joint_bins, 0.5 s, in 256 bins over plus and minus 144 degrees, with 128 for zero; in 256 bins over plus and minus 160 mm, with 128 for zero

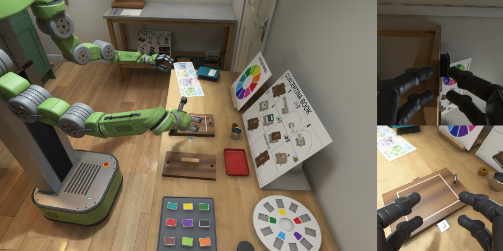R joints 5 41 24 45 84 -107 59, 733 -54 914, 30 75 -59, 93 -37 0, 50, tips 18 -33 147, 18 33 146, -18 33 146, -18 -33 146. L joints 68 19 43 4 123 -94 94, 513 607 802, 99 -16 0, 0 0 100, 18, tips 18 17 147, 18 -17 146, -18 -17 146, -18 17 147. Torso joints 580. Base. Camera 817 -756 1539, -9 73 -68, 99 15 3

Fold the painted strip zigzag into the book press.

128 128 128 128 128 128 128 101 128 128 128 128 128 128 128 128 128 128 128 128 126 135 119 128 129 129 126 41 128 128 128 128 128 128 128 128 128 128 128 128 128 128 128 128
